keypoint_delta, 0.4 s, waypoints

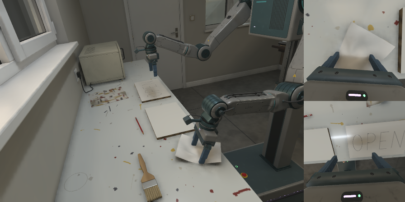R -35 381 1153, 0 100 0, -22 0 97, 110. L 125 550 589, -29 96 -2, -8 0 100, 95. Camera 565, -5 45 89, 99 11 0

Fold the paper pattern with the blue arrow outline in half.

R499501500 L499501510502508485503489477
